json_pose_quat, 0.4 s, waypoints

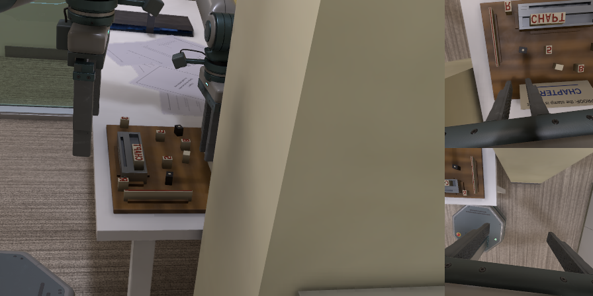R 334 -403 273, 0 0 -100, 0 -100 0, 128. L 562 -127 101, -1 0 -100, -19 98 1, 30. Camera 404 -1240 686, 15 88 -45, 99 -10 13
{"right": {"position": [0.334, -0.403, 0.273], "rotation": [0.001, -1.000, 0.000, 0.002], "gripper": 0.128}, "left": {"position": [0.562, -0.127, 0.101], "rotation": [0.005, 0.095, -0.995, -0.003], "gripper": 0.030}}

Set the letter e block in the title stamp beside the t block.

{"right": {"rotation": [0.001, -1.000, -0.001, 0.002]}, "left": {"position": [0.620, -0.165, 0.079], "rotation": [0.000, -0.206, -0.979, -0.001]}}
